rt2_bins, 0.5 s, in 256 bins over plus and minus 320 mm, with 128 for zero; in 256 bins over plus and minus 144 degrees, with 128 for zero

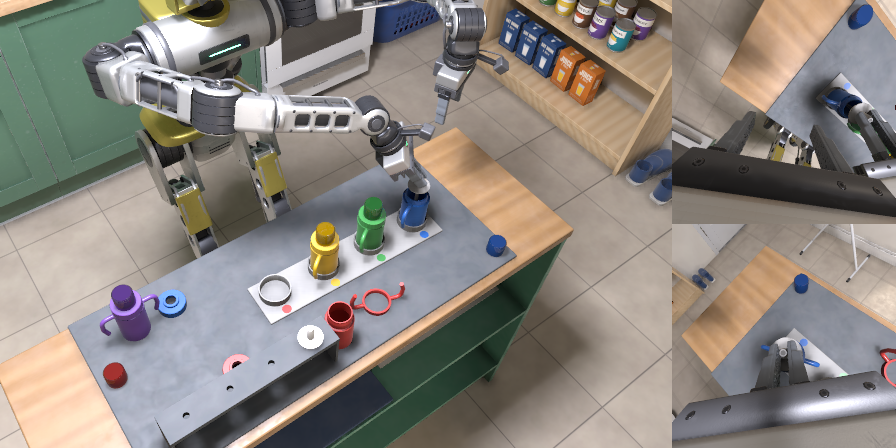R 513 224 159, 35 46 -82, 79 -61 -1, 12. L 430 360 230, 0 0 -100, 43 -90 0, 76. Base. Camera 1141 -494 1185, -48 38 -79, 58 81 4

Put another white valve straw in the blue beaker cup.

0 128 128 120 128 128 128 198 128 128 128 128 128 128 78 128 128 128
